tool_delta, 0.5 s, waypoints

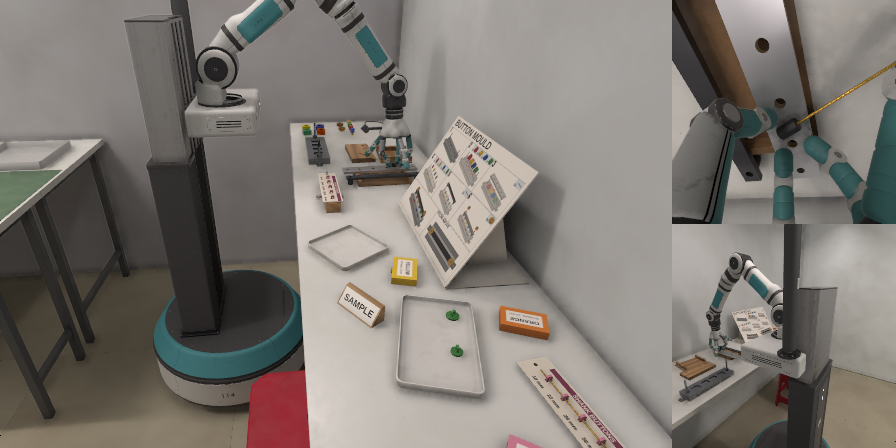R 204 516 1392, 6 99 -11, 86 0 50, 31, tips 0 -22 147, 113 -37 129, 16 22 146, -13 17 146, -112 -37 129. Base. Camera 1366, 0 48 88, 100 0 0

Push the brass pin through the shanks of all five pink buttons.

R495494461500510500496t500500500i499500501m497497500r500500500l500501500 B500500500
